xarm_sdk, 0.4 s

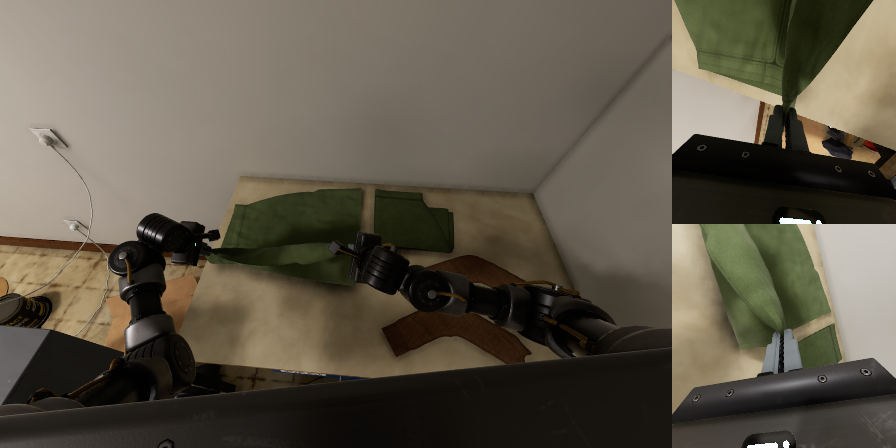R 472 -82 1001, 66 18 -73, 75 -23 62, 3. L 558 344 909, 31 -5 -95, -94 16 -32, 6. Base. Head -5 55. Camera 113 -6 1630, 57 -5 -82, -9 -100 0
right.set_servo_cartesian([471.8, -81.8, 1000.7, 139.8, -16.8, 86.4])
right.set_gripper_position(25)
left.set_servo_cartesian([557.6, 344.2, 909.3, -161.6, 0.1, -99.6])
left.set_gripper_position(49)
base.move(0.0, 0.0, 0.0)
head.move(-5.1, 55.1)

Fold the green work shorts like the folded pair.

right.set_servo_cartesian([477.1, -82.1, 997.8, 140.0, -16.7, 86.4])
right.set_gripper_position(0)
left.set_servo_cartesian([562.5, 344.3, 906.1, -161.9, 0.1, -99.6])
left.set_gripper_position(59)
base.move(101.3, -0.1, -0.1)
